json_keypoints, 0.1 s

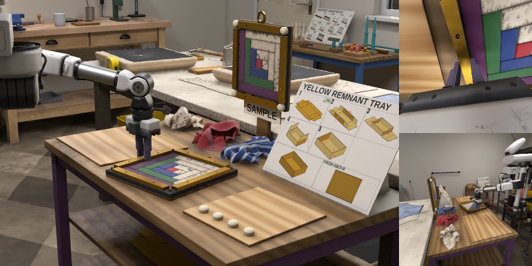R 597 240 37, 1 0 -100, 52 -86 0, 23. Base. Camera 297 -1573 642, 25 93 -28, 97 -25 0
{"arm": {"points": [595.5, 239.5, 157.2, 586.1, 258.3, 37.1, 608.2, 221.4, 37.3]}, "base": [0.0, 0.0, 0.000]}

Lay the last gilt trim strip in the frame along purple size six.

{"arm": {"points": [595.5, 239.4, 156.0, 583.5, 262.6, 35.9, 610.8, 217.1, 36.1]}}
